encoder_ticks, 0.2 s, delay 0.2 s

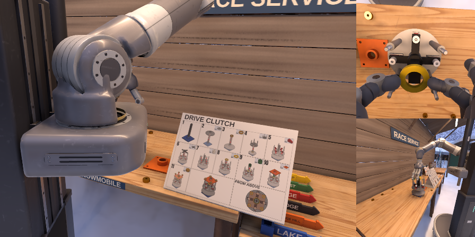R joints -41 59 71 103 -83 78 -41, 65 546 236, -1 0 -100, -88 48 1, 43, tips 0 -36 159, 30 94 177, 0 30 161, -30 95 177. Torso joints 875. Base. Camera 172 -490 496, 12 96 -27, 99 -11 5
1584,2716,2851,3221,1102,2938,1581,43,0,-36,159,30,94,177,0,30,161,-30,95,177,875,0,0,2048

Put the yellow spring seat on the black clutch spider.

1582,2720,2847,3225,1099,2931,1588,28,0,-32,157,30,94,177,0,22,158,-30,95,177,875,0,0,2048
